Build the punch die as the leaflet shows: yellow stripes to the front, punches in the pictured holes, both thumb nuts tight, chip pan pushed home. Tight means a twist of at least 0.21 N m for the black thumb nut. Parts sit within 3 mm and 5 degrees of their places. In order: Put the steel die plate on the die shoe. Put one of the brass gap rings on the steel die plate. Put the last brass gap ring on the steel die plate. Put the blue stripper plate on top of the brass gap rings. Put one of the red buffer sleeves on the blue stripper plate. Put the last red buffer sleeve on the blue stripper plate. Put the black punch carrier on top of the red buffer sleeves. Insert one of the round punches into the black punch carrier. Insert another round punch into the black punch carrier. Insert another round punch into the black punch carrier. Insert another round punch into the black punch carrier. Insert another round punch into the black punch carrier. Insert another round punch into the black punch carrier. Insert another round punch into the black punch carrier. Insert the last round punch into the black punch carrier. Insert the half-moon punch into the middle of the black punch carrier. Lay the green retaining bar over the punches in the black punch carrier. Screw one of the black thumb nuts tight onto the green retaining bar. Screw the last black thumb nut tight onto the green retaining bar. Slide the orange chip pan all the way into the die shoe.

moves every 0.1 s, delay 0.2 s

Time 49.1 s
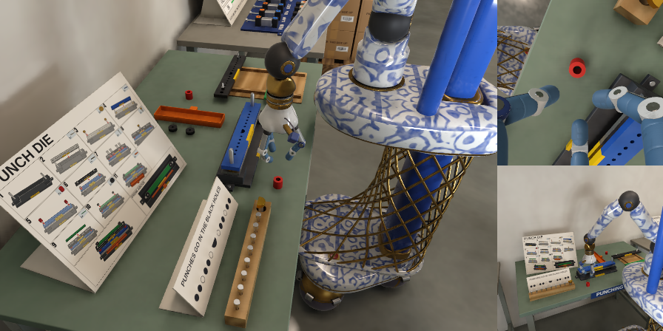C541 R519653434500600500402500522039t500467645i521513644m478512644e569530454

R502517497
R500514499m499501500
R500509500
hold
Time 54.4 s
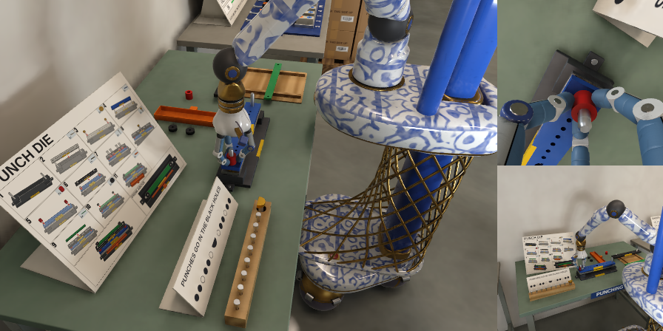C541 R491656438500600500402500522021t500485646i519511646m485509647e551542452

R497467508t500493500i505503500m495503500
R494470517t500487500i509505500m490505500
R488485532t500485500i512507500m488507500e497492513
R482500544i508504500m491505500e487499514
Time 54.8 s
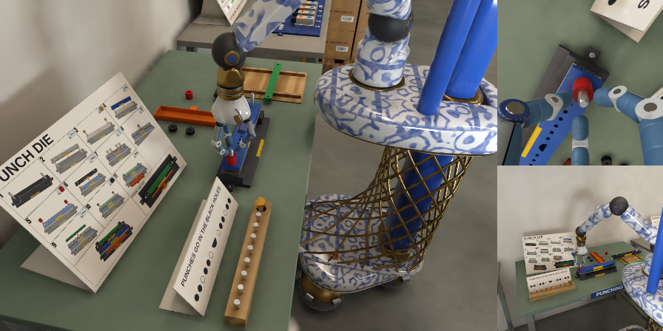C541 R490646439500600499402500522027t500481647i522513646m482511647e554537455

R480507549i503502500e481502516
R480508551i499499500e480503518
R481507551i498499500e480505519
R481507550
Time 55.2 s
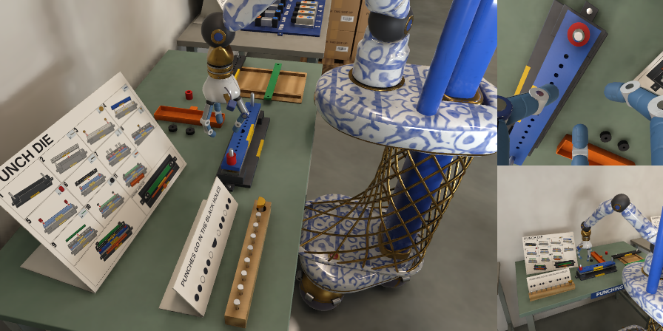C541 R483644456500600499402501522053t500467647i532518647m471517647e549535462

R481507549
R481508550
R481508550
R481507550
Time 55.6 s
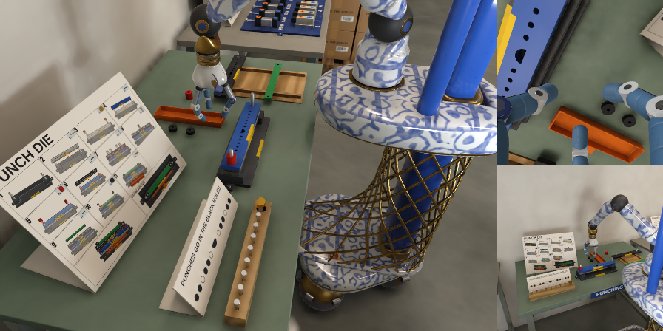C541 R475647478500600499402501522052t500466647i530517646m471517647e540538471

R481507549
R481507550
R481507550e480517524
R481508550
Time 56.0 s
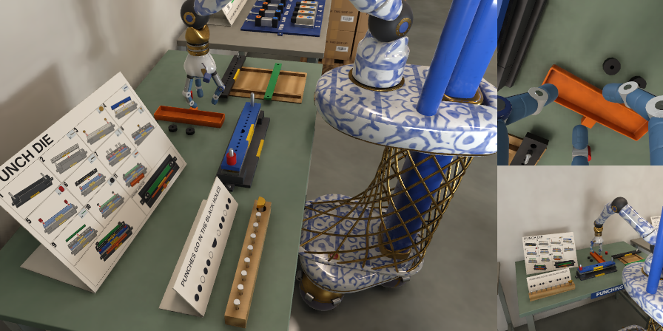C541 R466650500500600499402501522052t500466647i530517646m471517647e531543482

R481508549
R481508549
R481508549
R483510545
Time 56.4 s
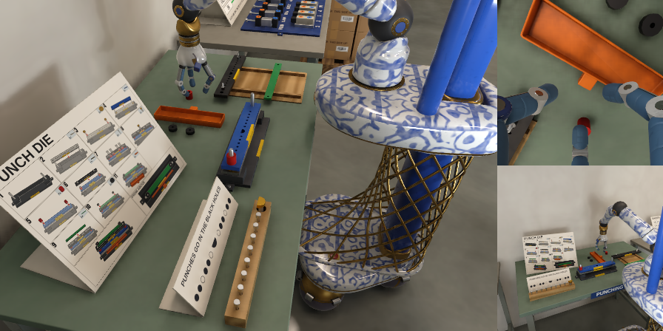C541 R458654522501600499402501522052t500466647i530517646m471517647e522551494

R488516531
R494520516
R498513505
R500504501
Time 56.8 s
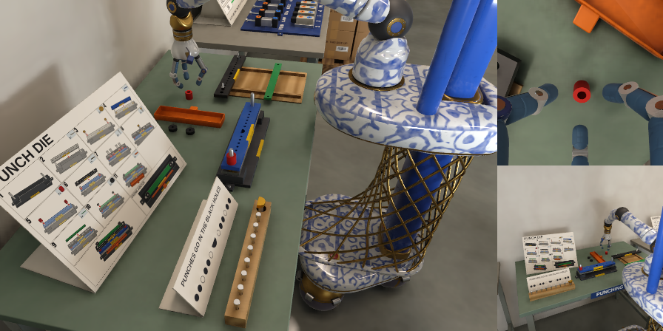C541 R450659540501600499402501522052t500466647i530517646m471517647e516563507

hold
hold
R500505500t500503500i498499500m503498500
R500511501t500505500i496498500m505497500
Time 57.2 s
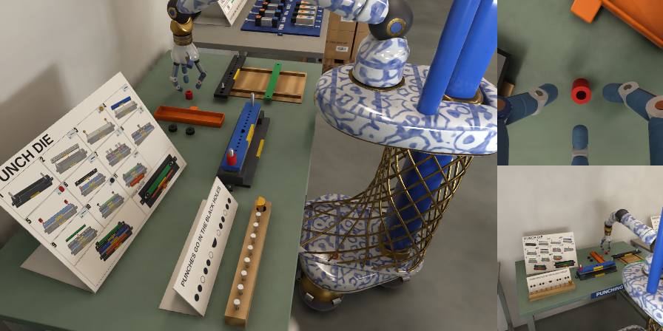C541 R450662542500600499402500522052t500466647i530517646m471517647e515565508

R499515501
R499517500t500505500i496498500m505497500
R500514500t500505500i496498500m505497500
R501511500t500505500i496497500m505497500
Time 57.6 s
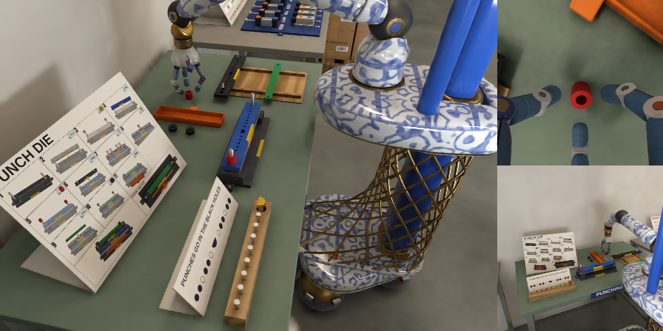C541 R450666542500600499402500522044t500470647i527516646m474515647e514568509

R500506500t500505500i496497500m505497500
Rt500505500i496497500m505497500
Rt500505500i496498500m505497500
Rt500505500i496498500m505497500
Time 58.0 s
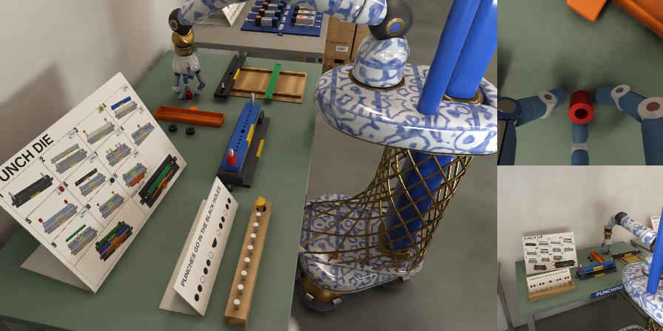C541 R449671542500600499402500522033t500476647i523513646m480512647e513571509

Rt500505500i496498500m505497500
R501498500t500505500i496498500m505497499
R501492500t500499500i496498500m501499499
R502484498t500503498i496498498m505496497
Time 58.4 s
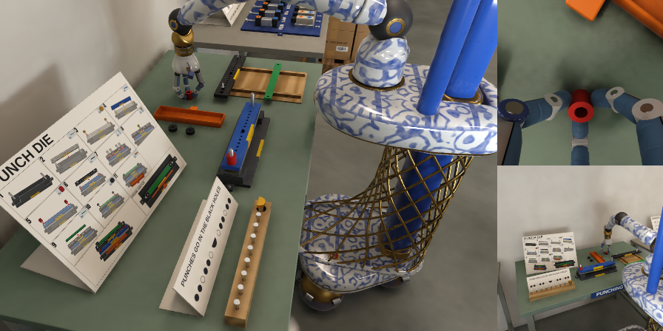C541 R449671542500600499402500522022t500482647i518511647m485509647e513571509

R512479491t500507497i492495496m509494495e508476486
R524476484i494496496m509495496
R534476477t500506498i495497498m507496497
R540476473t500506497i494497497m508495496
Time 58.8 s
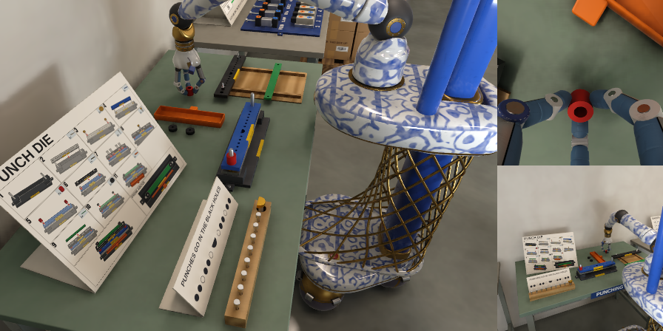C541 R452666540499600499402499522020t500482647i517510647m486508647e515565507

R542477472t500507497i493496497m508494496
R542477472
R542478471i493495496
R542478471
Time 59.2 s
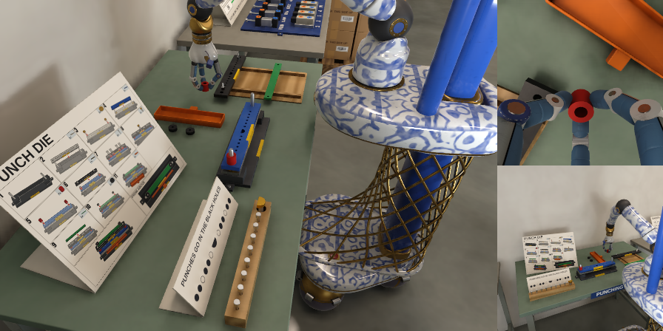C541 R468656529498600499402499522019t500483647i517510646m486509647e526545497

R542477471e536469482
R542478471
R542478471
R539481474
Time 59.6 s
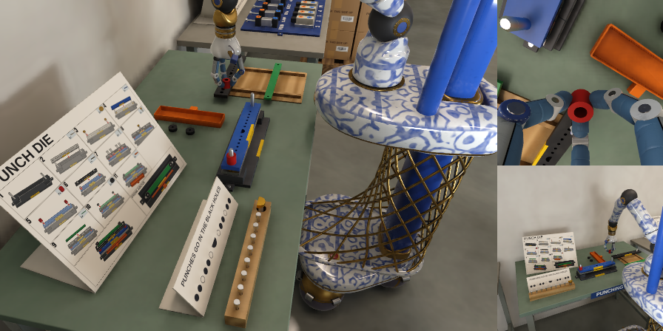C541 R486646517498600499402499522019t500483647i517510646m486508647e541529490

R529495480
R518509488
R507509495t500506497i495497498m507494496
R502503498t500505498i496497498m505495497
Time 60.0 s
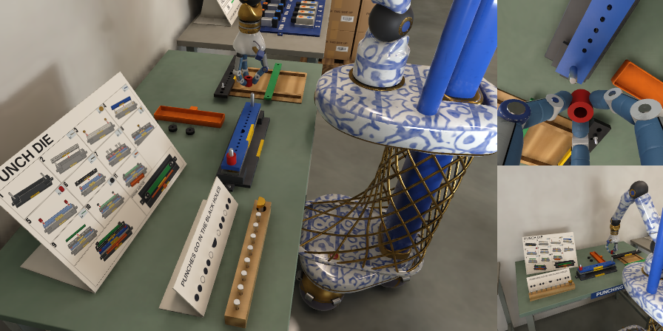C541 R503640506499600499402499522019t500482647i517509646m486508647e557520487

hold
hold
R500504501500500499500
R500509501500500498500
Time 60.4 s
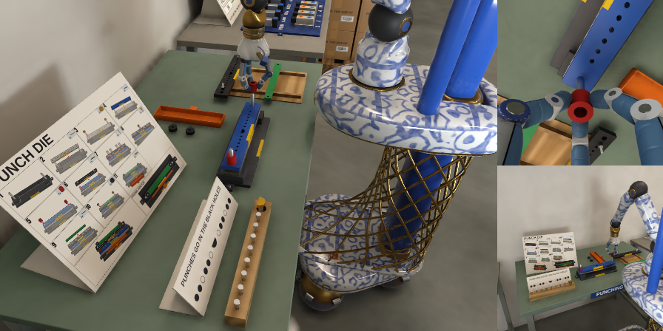C541 R505642504500600499402500522020t500482647i517510646m486508647e557520487

R499511500
R499511500
R501515500
R501520500
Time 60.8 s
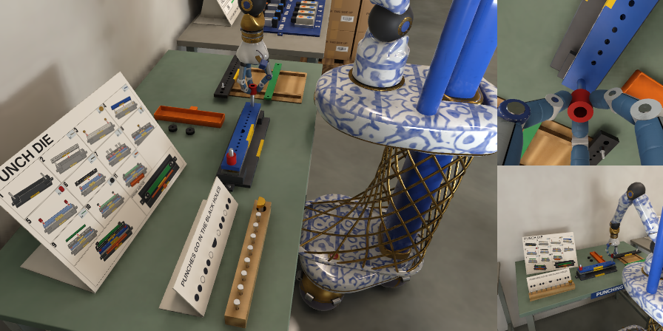C541 R505645504502600499402502522020t500482647i517510646m486508647e553522486

R500520500
R500516500t500506497i495496498m506494497
R500508500t500507497m507494497
Rt500506497i496497498m506494497
